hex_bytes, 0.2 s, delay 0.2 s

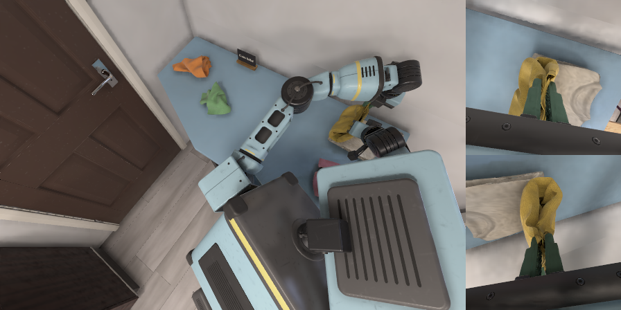R 382 762 408, 6 76 65, -90 -25 37, 7. L 443 757 505, -2 97 23, 84 14 -52, 9. Base. Camera 1746, -10 92 38, 99 10 0

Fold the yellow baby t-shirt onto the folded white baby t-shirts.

87D6ED84E7E18057FFF017DF91389484280F7FBEEB800800800
